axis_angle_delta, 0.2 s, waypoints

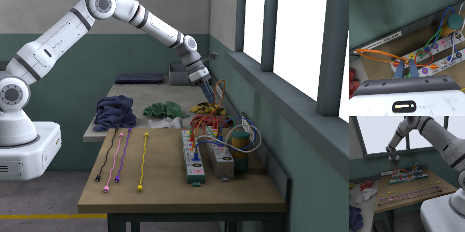R 727 258 1048, 45 -20 -87, -35 -94 3, 13. Camera 532 -1305 1420, 3 96 -27, 100 -3 0

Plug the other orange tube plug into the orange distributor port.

position: 1.9 1.1 -3.8; rotation: 0.32 -0.94 0.12 2.4; gripper: 0.0
